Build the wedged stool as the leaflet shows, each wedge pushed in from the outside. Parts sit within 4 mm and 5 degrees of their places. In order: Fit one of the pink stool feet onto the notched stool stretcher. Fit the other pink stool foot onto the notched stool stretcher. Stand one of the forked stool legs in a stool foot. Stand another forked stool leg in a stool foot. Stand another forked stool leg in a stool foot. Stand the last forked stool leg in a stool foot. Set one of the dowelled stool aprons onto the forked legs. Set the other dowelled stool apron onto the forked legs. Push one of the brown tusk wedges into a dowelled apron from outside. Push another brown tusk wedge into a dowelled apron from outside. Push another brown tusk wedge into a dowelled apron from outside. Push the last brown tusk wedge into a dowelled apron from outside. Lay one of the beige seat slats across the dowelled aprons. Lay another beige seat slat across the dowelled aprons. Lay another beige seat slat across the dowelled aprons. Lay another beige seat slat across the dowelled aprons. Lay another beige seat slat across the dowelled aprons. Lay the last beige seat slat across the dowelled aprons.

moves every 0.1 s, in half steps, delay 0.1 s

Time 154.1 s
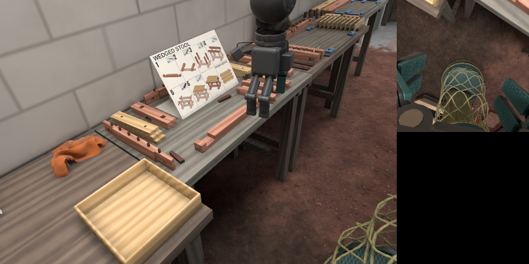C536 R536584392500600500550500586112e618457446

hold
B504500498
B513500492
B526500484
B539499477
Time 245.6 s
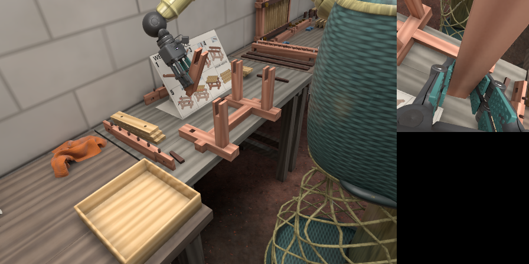C536 R482612475555572459440500420035e544511545

R479588437471514468500
R485574453479512478500
R495550472487508488500
R499528487493504494500
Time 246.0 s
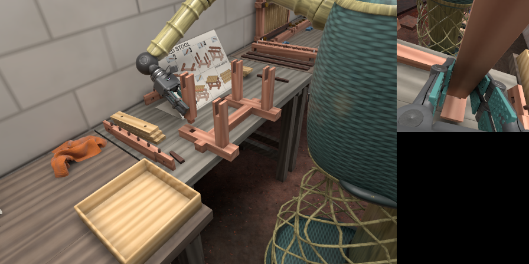C536 R479627465563554444434500425035e532532544

R499510498
hold
R500500500
hold
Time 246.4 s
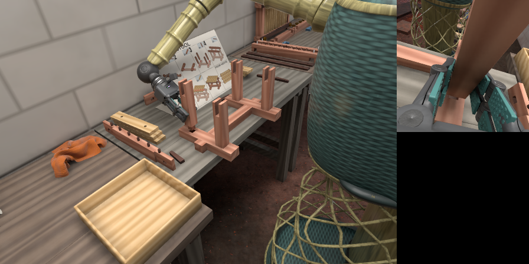C536 R479630464563552443433499426035e531533544

hold
R500500500
R500502500501500502500
R500506500
R500510500
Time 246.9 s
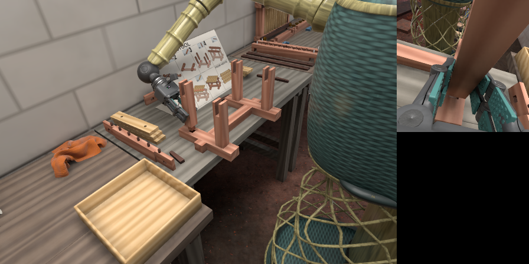C536 R479630464563553443433499426035e531533544

R500514500
R500514500
R501510498
hold
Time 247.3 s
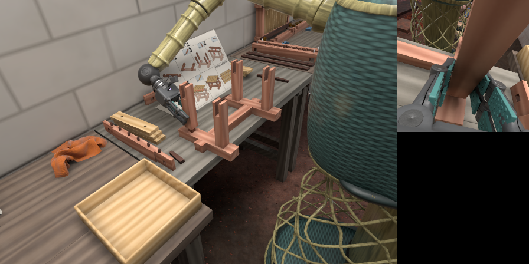C536 R479633464563553443433499426035e530535543

R500500500
hold
R500500500
R500510500
R500520500
R500520500
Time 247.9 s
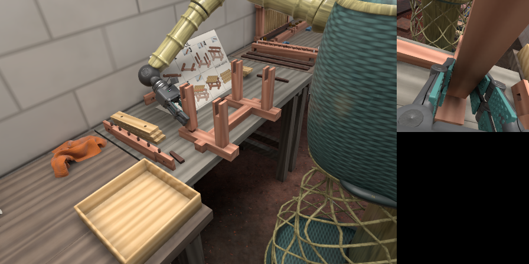C536 R479636464563553443433499426035e529537543

R500516500
R500508500
hold
hold
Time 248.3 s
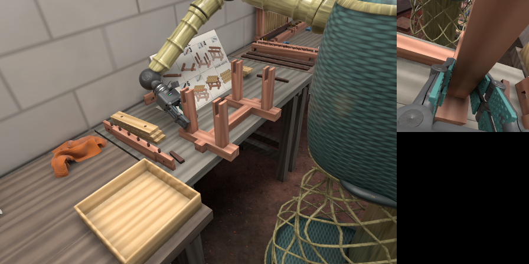C536 R479638464563553443433499426036e529538543

R500500500500500500526
hold
hold
hold
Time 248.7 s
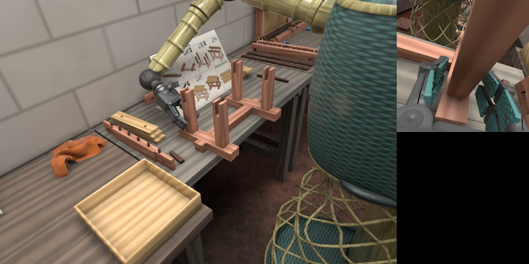C536 R479638464563553443433499426062e529538543

hold
hold
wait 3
R500492500
R498482501
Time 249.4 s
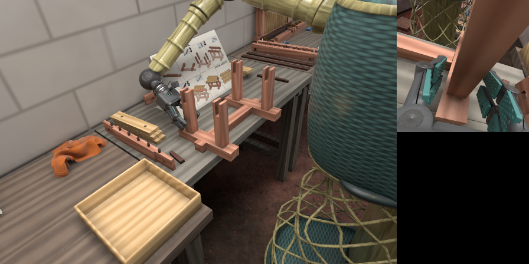C536 R479637465563553443433499426062e529538543

R495466505
R490450508
R489436512
R489432512
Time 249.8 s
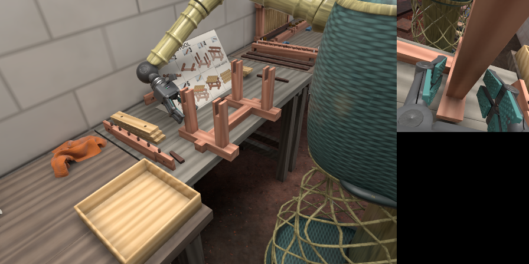C536 R477627466563553443433499426062e532532544

R487428509
R487428509
R492424508
R495422505
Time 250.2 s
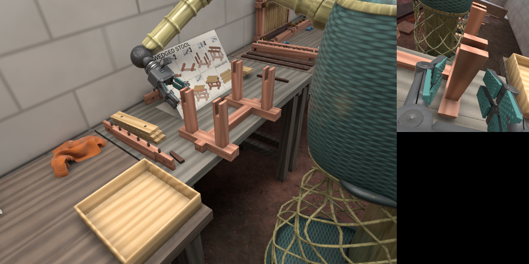C536 R475611468563553443433499426062e535524544

R497418503500500500500
R498416508502504501500
R498424524505512503500
R494432548510522509500
